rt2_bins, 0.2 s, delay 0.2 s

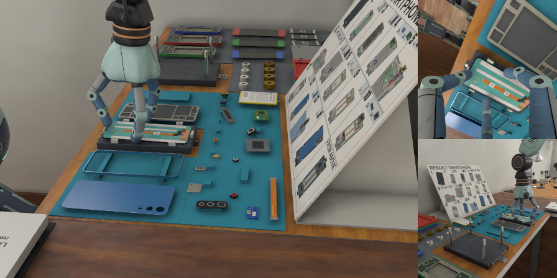R 332 -46 30, -11 -1 -99, 99 1 -11, 66, tips 0 -39 144, 37 20 145, -37 20 145. Base. Camera 559 -768 399, -11 87 -47, 99 12 0

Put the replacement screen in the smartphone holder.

0 128 128 128 128 128 128 122 128 123 129 133 131 129 123 131 129 128 128 128
